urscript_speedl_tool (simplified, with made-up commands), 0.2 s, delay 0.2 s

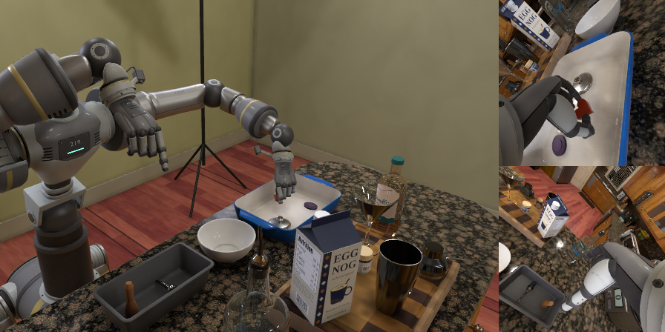R -182 356 738, 0 100 0, 78 0 -62, 61, tips 13 -11 103, 13 89 104, 5 36 63, -9 34 55, -18 33 51. L 115 680 1144, 1 100 0, -7 1 100, 17, tips 14 -18 91, 14 -59 92, 5 -37 57, -8 -34 51, -18 -33 46. Camera 718, 2 44 90, 100 -3 0

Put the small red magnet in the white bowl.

right: speedl(in_tool([0.000, 0.000, 0.000, 0.00, 0.00, 0.00]), a=5)
right: rq_move(63)
right: set_thumb([0.000, 0.000, 0.000])
right: set_index([0.000, 0.000, 0.000])
right: set_middle([0.000, 0.000, 0.000])
right: set_ring([0.000, 0.000, 0.000])
right: set_little([0.000, 0.000, 0.000])
left: speedl(in_tool([0.001, 0.000, -0.004, 0.00, 0.00, 0.00]), a=5)
left: rq_move(211)
left: set_thumb([0.000, 0.000, 0.000])
left: set_index([0.000, 0.000, 0.000])
left: set_middle([0.000, 0.000, 0.000])
left: set_ring([0.000, 0.000, 0.000])
left: set_little([0.000, 0.000, 0.000])
